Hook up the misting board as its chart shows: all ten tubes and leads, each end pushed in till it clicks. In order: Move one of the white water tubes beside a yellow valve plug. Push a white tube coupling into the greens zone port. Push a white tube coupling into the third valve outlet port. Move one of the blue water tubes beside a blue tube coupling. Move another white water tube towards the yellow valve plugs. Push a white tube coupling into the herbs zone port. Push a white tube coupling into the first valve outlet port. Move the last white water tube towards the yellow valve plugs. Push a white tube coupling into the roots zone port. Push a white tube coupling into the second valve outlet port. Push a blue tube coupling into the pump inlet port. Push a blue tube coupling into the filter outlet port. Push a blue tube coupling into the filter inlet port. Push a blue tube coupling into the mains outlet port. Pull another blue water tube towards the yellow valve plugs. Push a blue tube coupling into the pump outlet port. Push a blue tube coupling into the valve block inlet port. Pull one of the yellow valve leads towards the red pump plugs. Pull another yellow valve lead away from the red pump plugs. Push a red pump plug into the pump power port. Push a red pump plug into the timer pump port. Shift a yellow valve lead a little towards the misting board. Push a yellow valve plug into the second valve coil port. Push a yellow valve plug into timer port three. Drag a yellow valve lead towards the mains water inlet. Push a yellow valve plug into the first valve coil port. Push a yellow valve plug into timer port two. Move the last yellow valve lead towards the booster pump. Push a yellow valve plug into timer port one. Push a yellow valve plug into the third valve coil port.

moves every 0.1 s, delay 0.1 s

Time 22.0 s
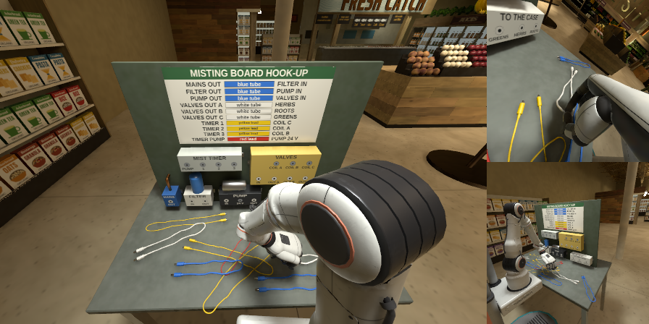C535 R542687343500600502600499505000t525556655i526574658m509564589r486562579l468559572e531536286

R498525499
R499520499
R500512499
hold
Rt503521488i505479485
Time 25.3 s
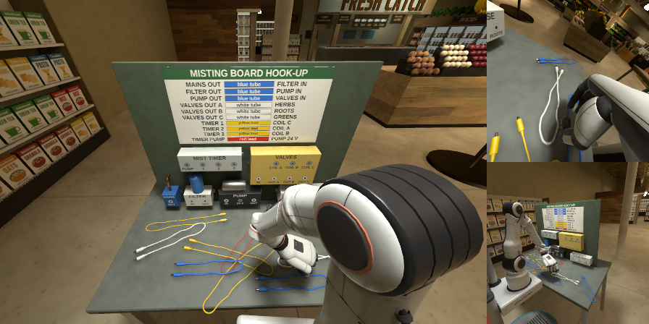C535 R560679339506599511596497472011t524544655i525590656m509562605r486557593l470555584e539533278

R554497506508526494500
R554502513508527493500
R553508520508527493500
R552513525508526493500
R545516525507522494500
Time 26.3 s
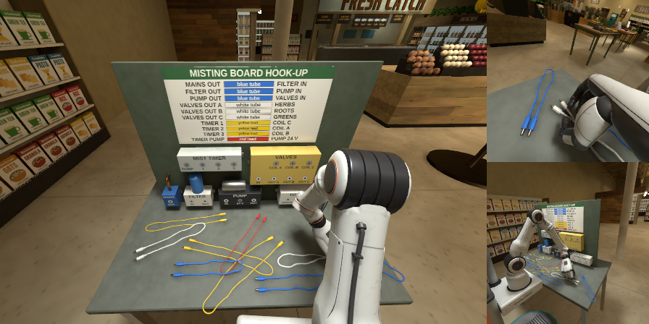C535 R606688355533593519550500414011t524544655i525590656m509562605r486557593l470555584e553548310

hold
hold
R512504499495497496500
R523510499490494492500
R517514500490496492500
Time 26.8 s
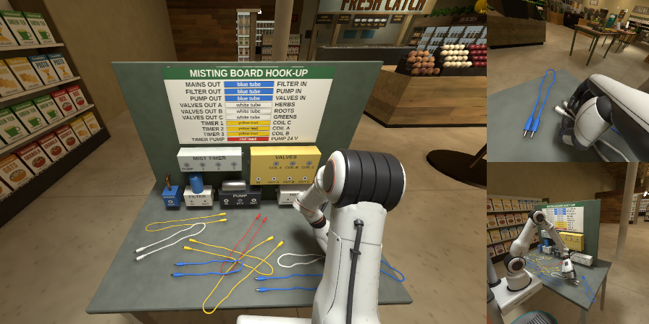C535 R610690355536592516553494415011t524544655i525590656m509562605r486557593l470555584e554551315

R505513500494499494500
R500509500497500497500
R500505500
R498503504502497501500
R496503508503495502500
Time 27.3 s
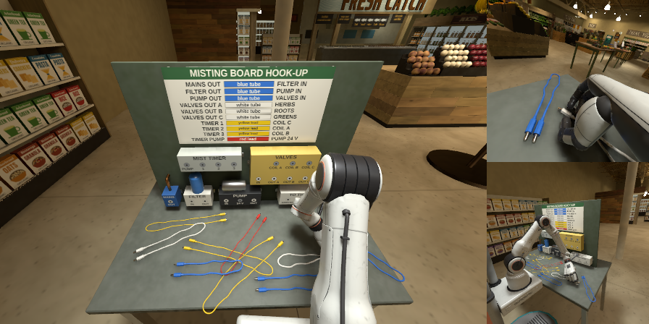C535 R613695355541591509554483418011t524544655i525590656m509562605r486557593l470555584e554557321

R495501510504494503500
R495500512505494503500
R494499512504494502500
R494500512502494502500
R495500509504495504500
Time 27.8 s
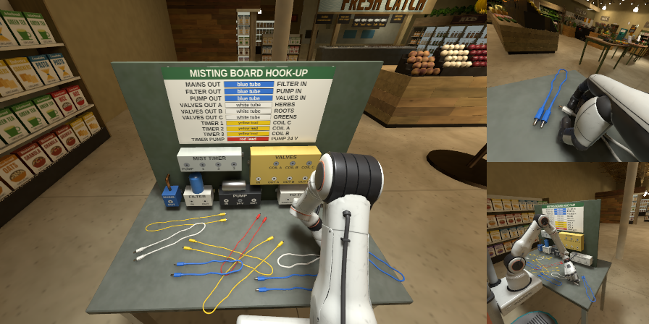C535 R610696362536591519564491423011t524544655i525590656m509562605r486557593l470555584e553555319

R497501506507496506500
R499500502505498505500
hold
hold
hold
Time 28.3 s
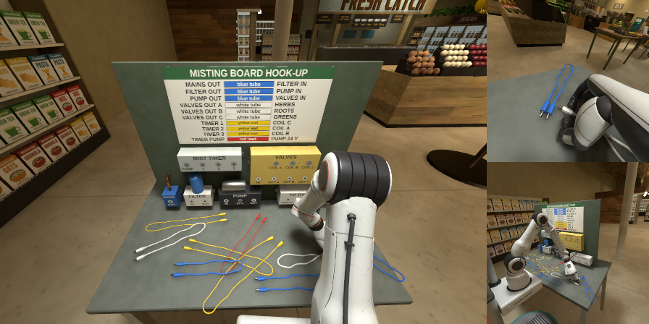C535 R608696365529592527568500426011t524544655i525590656m509562605r486557593l470555584e554552316

Rt500503500i500497500
Rt500505500i501495500
hold
Rt500503500i501495500
Rt500502500i500495500
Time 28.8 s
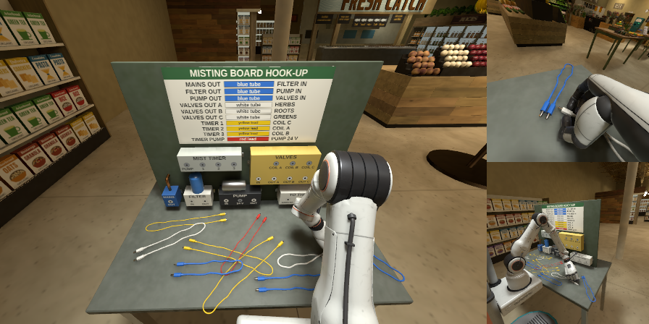C535 R608696365529592527567500426004t524548655i526585657m509562605r486557593l470555584e554552316

Rt500502500i500495500
Rt500503500i500495500
Rt500500499i500499499
R500500499t501502498i501497498m500500497r500500498l500500498
Rt501504497i501496497m500499495r500500496l501500496
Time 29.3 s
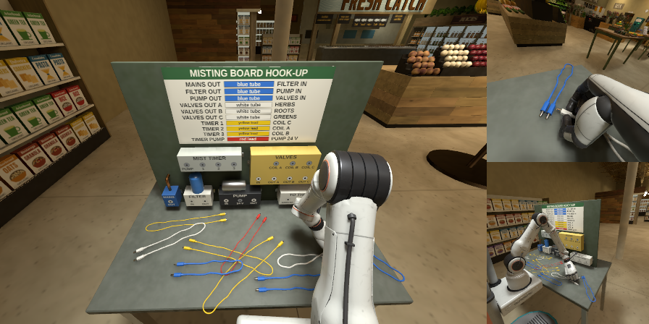C535 R608696365529592527567500426001t524549655i526581657m509562605r486557593l470555584e554552316

R500501499r500500496
Rt500504499m500500495r500500496l501501496
R500500500i500496499m500500495r500501496l501501496
R500500500m500500496r500501496
R500501499m500500496r500501496l500501497
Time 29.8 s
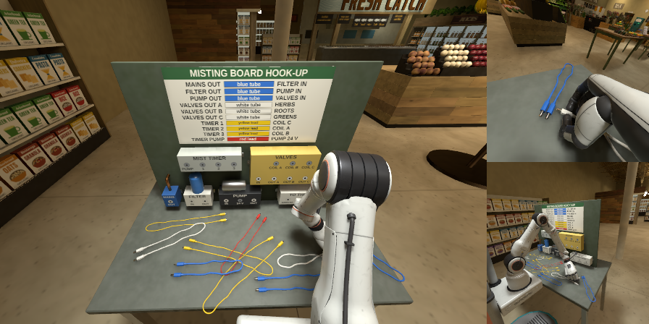C535 R608697365529592527567500426000t524550654i526580656m509561597r486557586l470557578e554552316

Rm500500496r500501496l500501497
Rm500500496r500501496l500501497
Rm500501497l500501497
Rm500502498r499502498
hold
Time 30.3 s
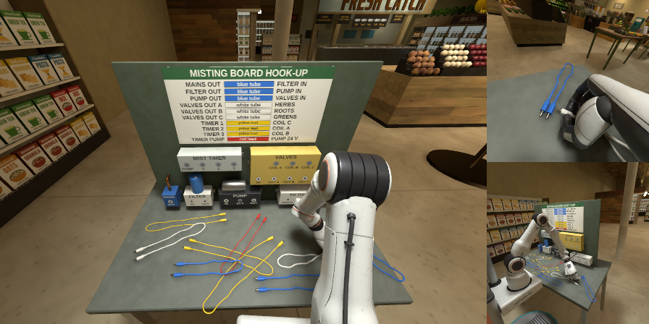C535 R608697365529592527567500426000t524550654i526580656m509562590r486559581l469559573e554552316

Rm500502498r499502499l500501499
R500499499t501506498i501495498m500501500r500501500l500500501
R500498499t501513494i502488494m500500502r500500502l501499502
R500497499t503521490i504481489r500500501
R500492500t503522488i504480487m500500501l501500500
R500484500t504523488i505479487m500500499r500501498l500501499
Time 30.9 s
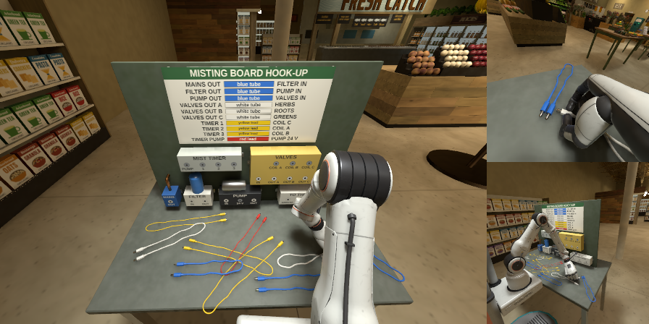C535 R608695365529592527568500426000t524552654i526580656m509563591r486560582l469558574e553551315

R496465501501498502500m500500498
R492447502503496505500l500501499
R488438503504494509500
R487439504504493512500
R485440506505491514500
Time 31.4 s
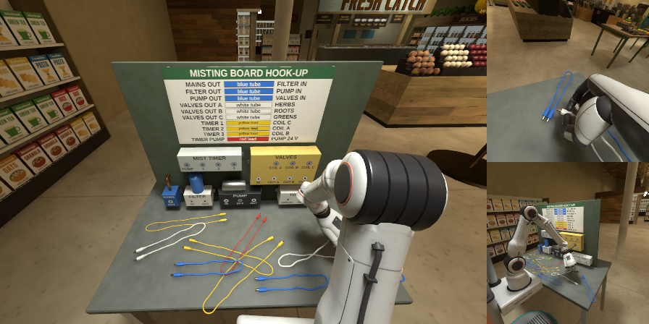C535 R602669367516593533573512432000t524552654i526580656m509563589r486561580l469560572e550537291

R483442508505490516500
R480445509506488518500
R477449511507486520500
R474461513508485522500
R472476516509485524500
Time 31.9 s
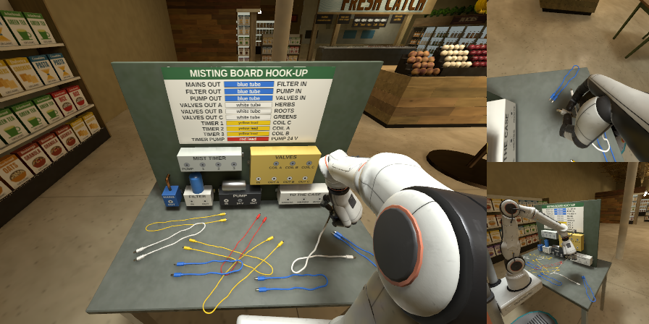C535 R589641373477587543576544453000t524552654i526580656m509563589r486561580l469560572e546531267

R472497518509484524500
R473514519510484524500
R474532519510485523500
R476545520510486522500
R478553520509487521500
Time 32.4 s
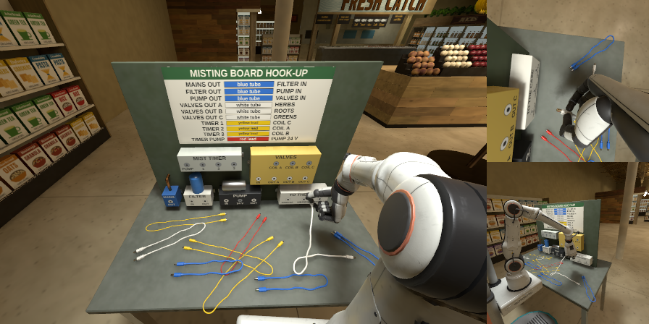C535 R571650383432561541559578482000t524552654i526580656m509563589r486561580l469560572e553534279

R481554520508489519500
R484550519507490516500
R487546519506492513500
R491533518504495509500
R494521516503498506500
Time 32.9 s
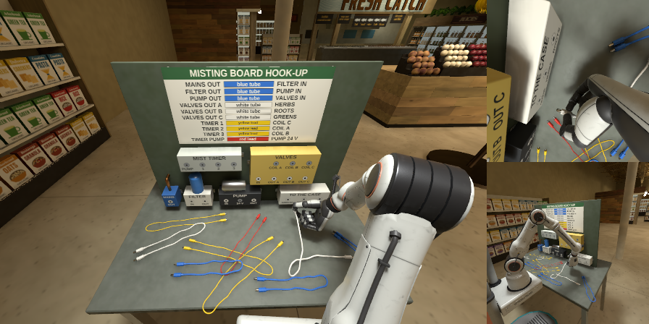C535 R561674393412535531537593500000t524552654i526580656m509563589r486561580l469560572e569548305

R496510510
hold
R500500500
hold
hold
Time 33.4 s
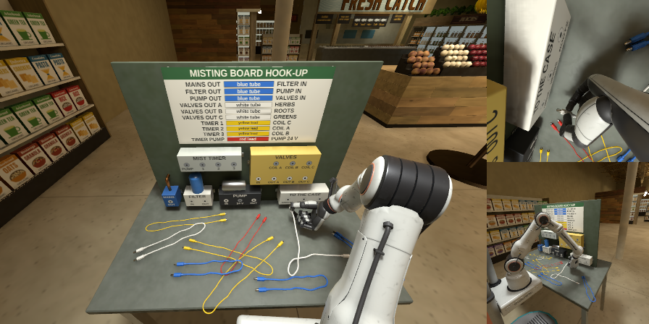C535 R560676396411532531535594502000t524552654i526580656m509563589r486561580l469560572e570551308

R499498512498499500500
R498497524497499500500
R498499523497499500500
R499499514
R500499507
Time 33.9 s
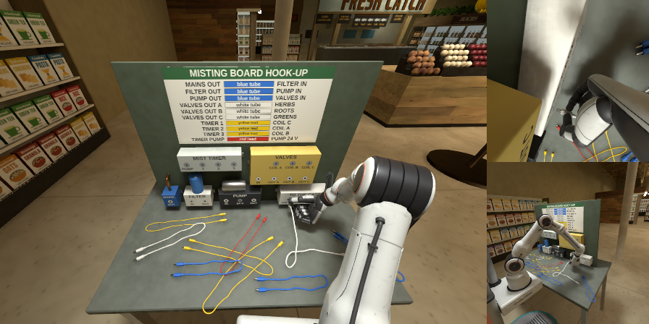C535 R560676405410533529534594498000t524552654i526580656m509563589r486561580l469560572e570555313

R500499505
R500499504
R500499504
hold
hold
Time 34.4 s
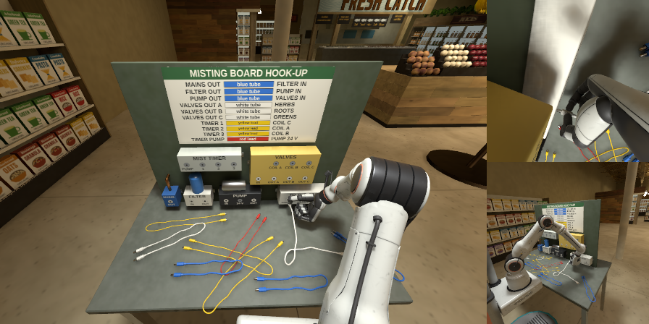C535 R560676407410533529534594499000t523552654i526580656m509563589r486561580l469560572e570556315

hold
hold
R499498502
R499498499
R500498495
R500499495
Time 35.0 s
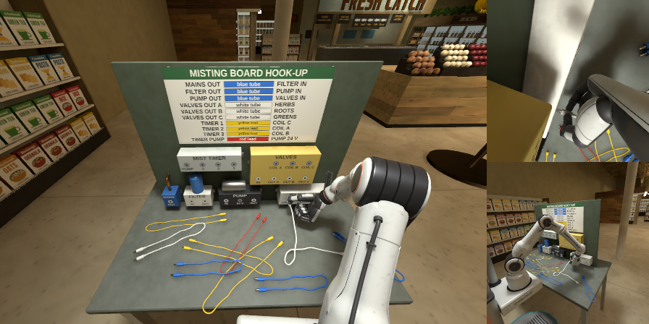C535 R560676406410533529534594499000t524552654i526579656m509563589r486561580l469560572e570555314

hold
hold
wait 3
R499498498
hold
hold
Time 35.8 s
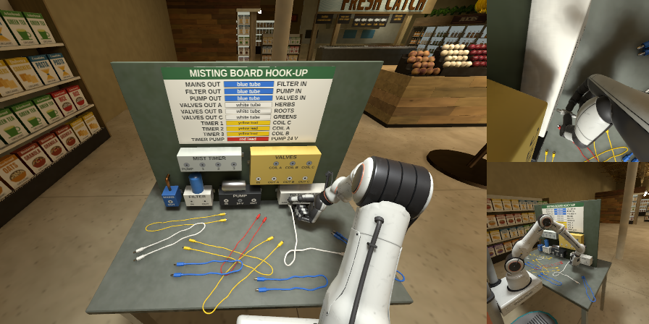C535 R560676405410533529534594499000t524552654i526580656m509563589r486561580l469560572e570555313

R500499499
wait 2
R499499500498499500500
R499500501496498500500
R499500502
R499500503499499500500
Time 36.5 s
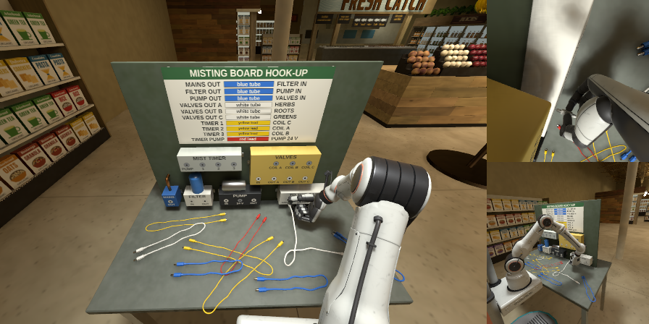C535 R559676405410534527535594496000t524552654i526580656m509563589r486561580l469560572e570556315

R499499504t506522488r500501499
R500499504
hold
hold
hold
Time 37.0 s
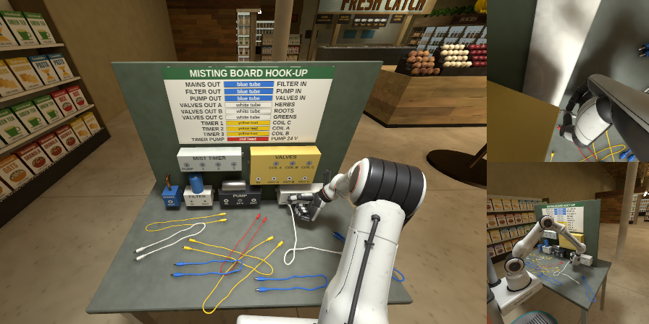C535 R559676406410534526534594496000t524552654i526580656m509563589r486562579l469560572e570557316

R500498499
R500498495
R500499495
hold
R500499498
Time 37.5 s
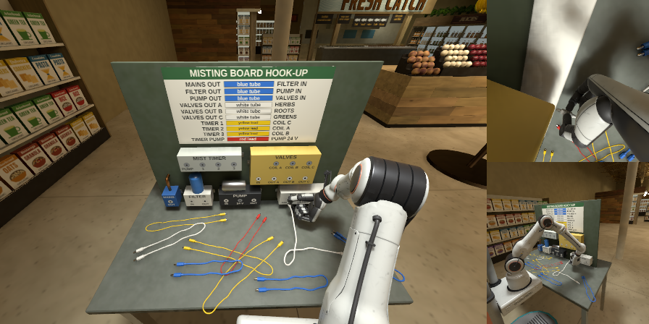C535 R559676405410534526535594496000t525552654i526579656m509563589r486562579l469560572e570556315

hold
hold
hold
R500498499505503500500
R500498499510506500500
R501498500
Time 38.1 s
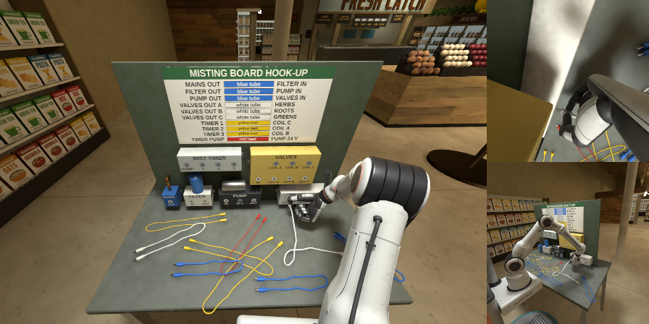C535 R559676405410533530534594500000t525552654i526579656m509563589r486562579l469560572e570554312

R501499502502502500500
R500499504
R499499503
R499498502
hold
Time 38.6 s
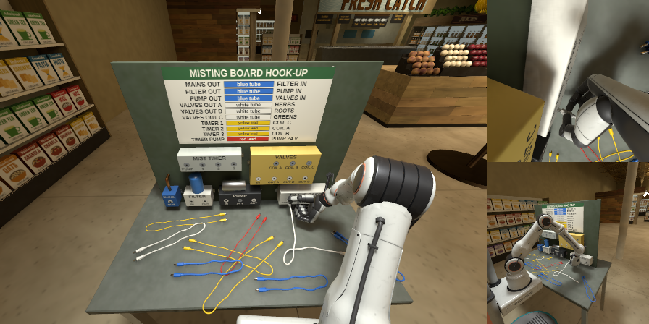C535 R560676407411532534534594502000t525552654i526580656m509563589r486562579l469560572e570554313

hold
hold
R500498503499500500500
R500497505497501500500
R500497507496501499500
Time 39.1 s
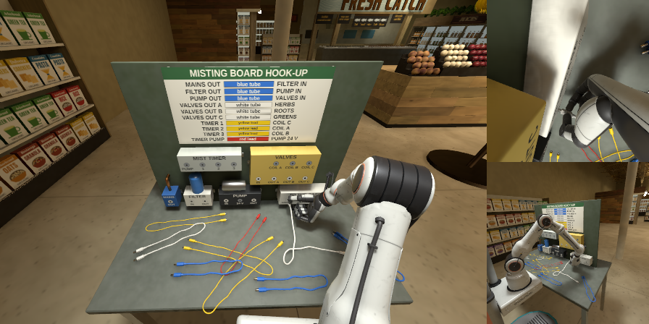C535 R560676408411532534534594501000t525552654i526580656m509563589r486562579l469560572e570555313

R499498508495501499500
R499498509496501500500
R499498510497501500500
R499498510t504522488
R499498509
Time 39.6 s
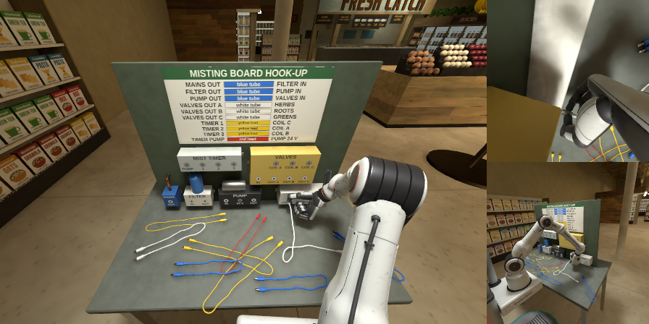C535 R560676410413535533535594493000t523552654i526580656m509563589r486562579l469560572e569556316

hold
hold
R499498503500500500500
R499499500t504517492i503483491
R499499499t501506497i501494497
Rt500499500i500501500
